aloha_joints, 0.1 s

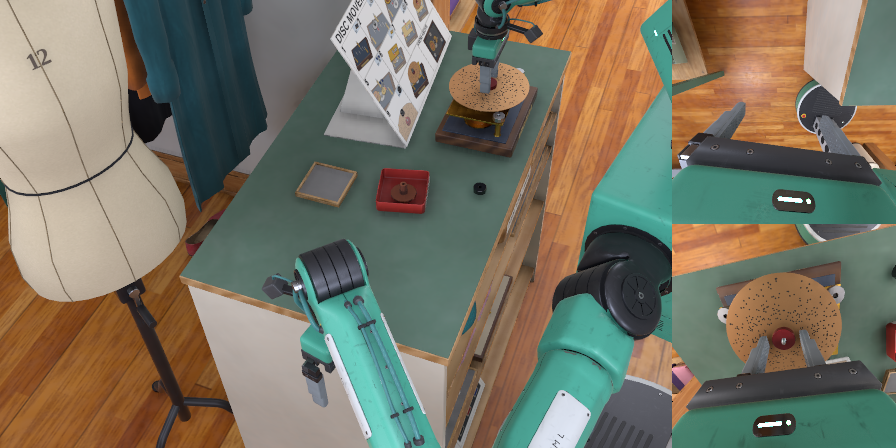R joints 106 59 -106 110 -83 86 38, 541 -319 110, -1 -1 -100, -19 98 -1, 46. L joints -51 84 79 125 104 -115 33, 348 488 224, 0 0 -100, 0 -100 0, 110. Torso joints 608. Base. Camera -75 965 1209, 44 -52 -73, -82 -57 -9
[-0.884, 1.465, 1.386, 2.183, 1.817, -2.014, 0.568, 1.00, 1.859, 1.037, -1.847, 1.921, -1.445, 1.504, 0.664, 0.42, 0.608, 0.000, 0.000, 0.000]

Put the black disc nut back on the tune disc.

[-0.884, 1.464, 1.386, 2.184, 1.817, -2.014, 0.568, 1.00, 1.889, 1.040, -1.817, 1.917, -1.408, 1.546, 0.633, 0.42, 0.608, 0.000, 0.000, 0.000]
